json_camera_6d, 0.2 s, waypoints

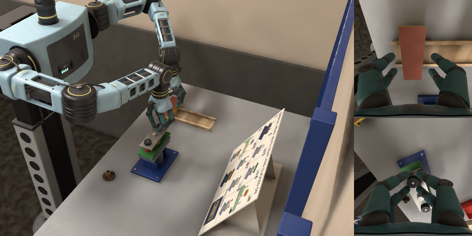R -60 23 1362, -1 78 63, 68 47 -56, 13, tips 19 -14 131, 19 15 131, -19 15 131, -19 -14 131. L -27 -78 1621, -1 78 63, 90 28 -34, 70, tips 19 43 131, 19 -43 131, -19 -43 131, -19 43 131. Base. Camera 1035, 1 -78 -63
{"right": {"position": [-0.060, 0.023, 1.362], "rotation": [0.730, -0.422, 0.537, 0.683, 0.468, -0.561], "gripper": 0.013, "thumb": [0.019, -0.014, 0.131], "index": [0.019, 0.015, 0.131], "middle": [-0.019, 0.015, 0.131], "ring": [-0.019, -0.014, 0.131]}, "left": {"position": [-0.027, -0.078, 1.621], "rotation": [0.442, -0.557, 0.703, 0.897, 0.284, -0.339], "gripper": 0.070, "thumb": [0.019, 0.043, 0.131], "index": [0.019, -0.043, 0.131], "middle": [-0.019, -0.043, 0.131], "ring": [-0.019, 0.043, 0.131]}, "base": [0.000, 0.000, 0.000]}

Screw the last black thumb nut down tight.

{"right": {"position": [-0.061, 0.023, 1.362], "rotation": [-0.225, -0.614, 0.757, 0.974, -0.131, 0.183], "gripper": 0.013, "thumb": [0.019, -0.014, 0.131], "index": [0.019, 0.015, 0.131], "middle": [-0.019, 0.016, 0.131], "ring": [-0.019, -0.014, 0.131]}, "left": {"position": [-0.028, -0.078, 1.621], "rotation": [0.428, -0.565, 0.706, 0.904, 0.276, -0.327], "gripper": 0.071, "thumb": [0.019, 0.043, 0.131], "index": [0.019, -0.043, 0.131], "middle": [-0.019, -0.043, 0.131], "ring": [-0.019, 0.044, 0.131]}, "base": [0.000, 0.000, 0.000]}
